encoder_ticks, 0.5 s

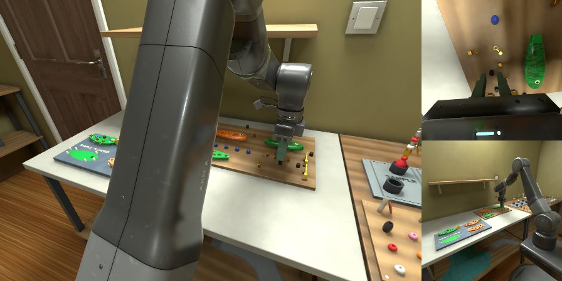R joints 5 42 72 0 66 -89, 613 -118 52, 0 0 -100, 99 -12 0, 24. Torso joints 338. Base. Camera 67 -121 421, 78 34 -53, 38 -93 -3
2109,2529,2866,2048,2796,1041,24,338,0,0,2048

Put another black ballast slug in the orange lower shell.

2107,2531,2871,2046,2788,1044,24,338,0,0,2048
